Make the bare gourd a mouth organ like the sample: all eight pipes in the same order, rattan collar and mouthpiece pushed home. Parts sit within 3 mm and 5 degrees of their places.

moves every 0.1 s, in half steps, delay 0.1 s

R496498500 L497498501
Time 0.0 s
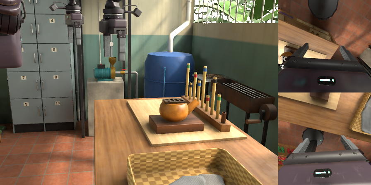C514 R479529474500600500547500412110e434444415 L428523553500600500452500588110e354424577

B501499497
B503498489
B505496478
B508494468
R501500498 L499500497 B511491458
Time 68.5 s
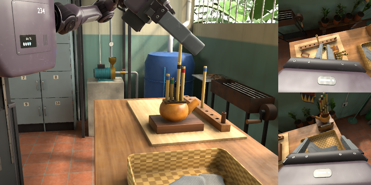C514 R524509360576565493491500400110e396450358 L548505535564577490484500401013e456479586

L460452406500506500500e514428469
L460458406500506500500
L458468405498506499500
L458490407498506499500
L458518414
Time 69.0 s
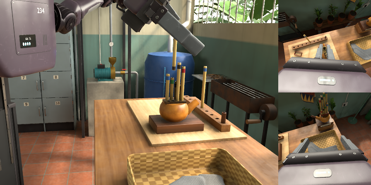C514 R524509360576565493491500400110e396450358 L538495511563576487480500402013e459465579

L464552435500504500500e517482477
L478580462e514506492
L495594490e515528506
L512594513e511542515
L524572526e506540517
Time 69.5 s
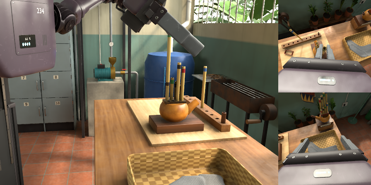C514 R524509360576565493491500400110e396450358 L532513496563576485477500403013e464466576

L531546531e501532515
L523522524
L509506510
hold
hold
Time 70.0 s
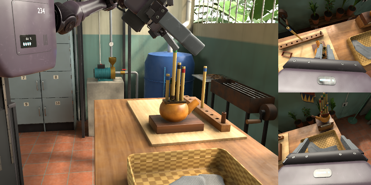C514 R524509360576565493491500400110e396450358 L538523502563576485477500403013e463471579

hold
hold
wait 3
L497498503
hold
hold
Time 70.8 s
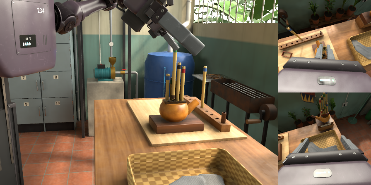C514 R524509360576565493491500400110e396450358 L538523502563576485477500403013e463471579

L498500499
L498506499
L497512501
L497514501
L497518501
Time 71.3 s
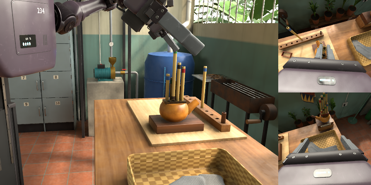C514 R524509360576565493491500400110e396450358 L538524502563576485477500403013e463472579

L497526501
L498534499e511520500
L497538501e511524500
L497534501e508522501
L497520501e504510500
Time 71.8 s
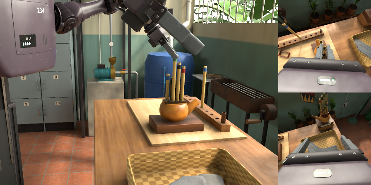C514 R524509360576565493491500400110e396450358 L538533502563576485477500403013e465478580

Le503500497
hold
hold
L498500499499500502510
L497500501499500502509
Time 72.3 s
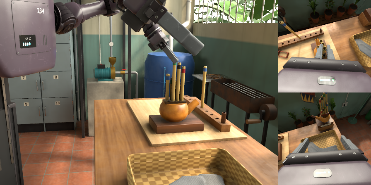C514 R524509360576565493491500400110e396450358 L538535502563576485477500403013e465478580

hold
hold
hold
hold
L498498499
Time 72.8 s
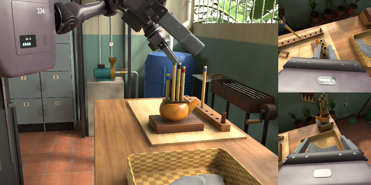C514 R524509360576565493491500400110e396450358 L538535502563576485477500403022e465478580

hold
hold
hold
hold
hold
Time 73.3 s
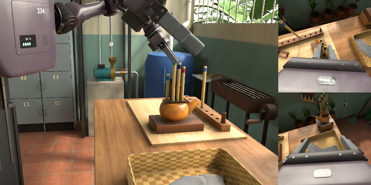C514 R524509360576565493491500400110e396450358 L538535502563576485477500403022e465478580

hold
hold
hold
hold
hold
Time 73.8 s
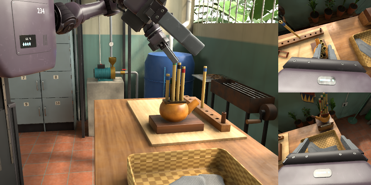C514 R524509360576565493491500400110e396450358 L538535502563576485477500403022e465478580

hold
hold
L499470502
L505444508501500498508
L525442531
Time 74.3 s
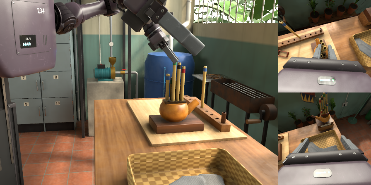C514 R524509360576565493491500400110e396450358 L539533502563576485477500403022e465477580

L548456554
L561480570501500503500
L567504576
L567522576500500504500
L564532575500500504500
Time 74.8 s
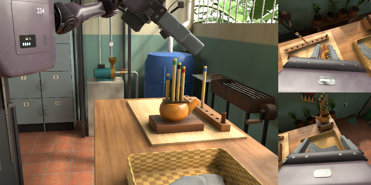C514 R524509360576565493491500400110e396450358 L552525517562577485477500403030e462480583

L561536572502500505500
L561536572502500505500
L563532573500500504500
L560530574501500503500
L551524564501500503500
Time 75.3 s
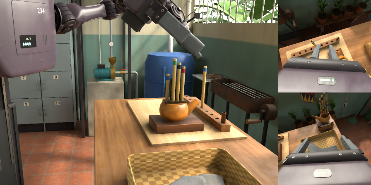C514 R524509360576565493491500400110e396450358 L570535538557581486476500403030e464482582

L536518546
L517508523
L502500507
L498496499
hold
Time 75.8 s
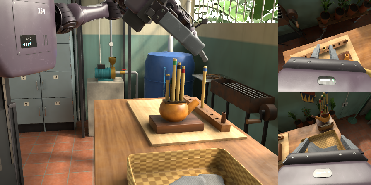C514 R524509360576565493491500400110e396450358 L579539548556582486476500403030e468482579

L496498499
hold
L498500499
L501518496502500501500
L506538496
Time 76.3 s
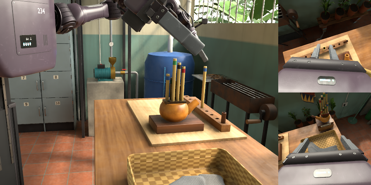C514 R524509360576565493491500400110e396450358 L580540548556582486476500403030e469482578

L506542496
L501534496
L496518499
hold
hold
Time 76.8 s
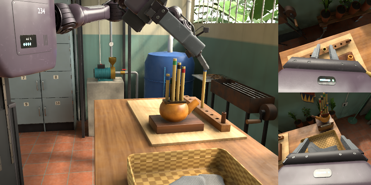C514 R524509360576565493491500400110e396450358 L581549548556582487476500403030e470484578

L496498499500498500470
hold
L499500497500500500500
L498498499
hold
